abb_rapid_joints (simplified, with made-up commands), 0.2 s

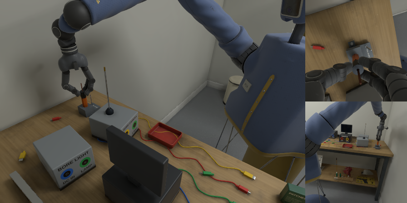R joints 131 3 -146 71 -56 57 -53, 922 -86 125, -6 -3 -100, -90 -42 7, 10, tips 0 -17 176, 15 13 177, -15 17 178. Torso joints 467. Base. Camera 715 666 552, -13 -83 -55, -99 13 3
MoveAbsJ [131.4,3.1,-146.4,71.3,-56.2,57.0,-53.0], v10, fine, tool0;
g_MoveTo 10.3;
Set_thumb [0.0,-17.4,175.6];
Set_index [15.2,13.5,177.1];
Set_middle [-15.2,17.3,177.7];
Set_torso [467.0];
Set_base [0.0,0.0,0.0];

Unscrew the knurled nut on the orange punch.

MoveAbsJ [131.9,2.7,-146.6,72.3,-56.0,55.8,-76.1], v20, fine, tool0;
g_MoveTo 0.0;
Set_thumb [0.0,-5.8,170.9];
Set_index [15.2,5.9,174.3];
Set_middle [-15.2,6.5,173.8];
